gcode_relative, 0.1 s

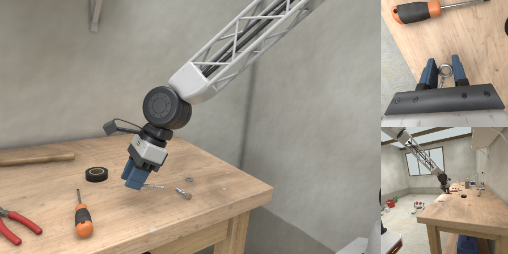R 440 609 950, 9 42 -90, 98 -20 0, 30. Camera -131 893 1275, 76 -59 -28, -59 -80 8

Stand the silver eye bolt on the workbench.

G91 G1 X1.9 Y-25.8 Z3.4 A0.1 B0.0 C2.8 S0.9
